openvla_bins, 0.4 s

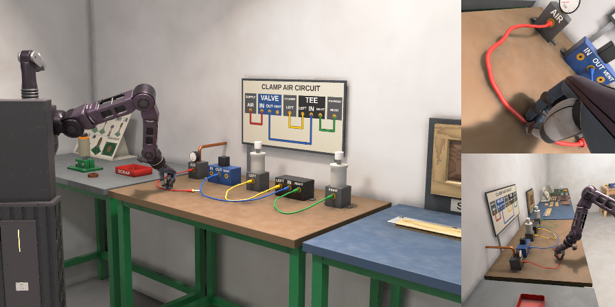R -281 148 2410, 3 99 14, 67 -12 73, 1, tips 13 31 105, 20 45 105, 5 46 105, -8 34 51, -18 34 46. Base. Camera 549, 0 -99 -16

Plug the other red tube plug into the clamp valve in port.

121 130 117 128 126 129 0 128 128 128 128 128 128 128 128 128 128 128 130 128 128 130 128 128 128
